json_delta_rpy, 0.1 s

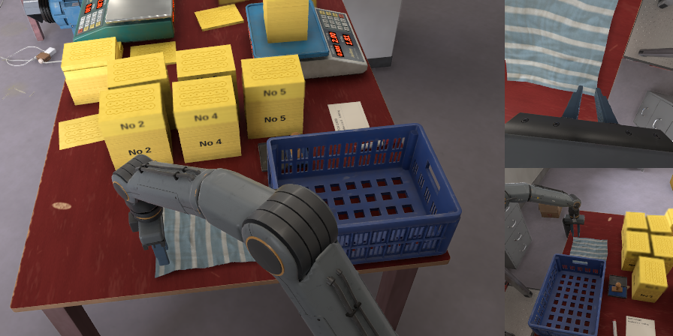R 570 437 58, 1 -1 -100, -100 -10 0, 30. Camera -119 242 1082, 67 -3 -74, -10 -99 -5

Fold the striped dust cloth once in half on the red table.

{"arm": {"position": {"x": -3.1, "y": 2.8, "z": -7.3}, "rotation": {"roll": 0.1, "pitch": 0.1, "yaw": -0.6}}}
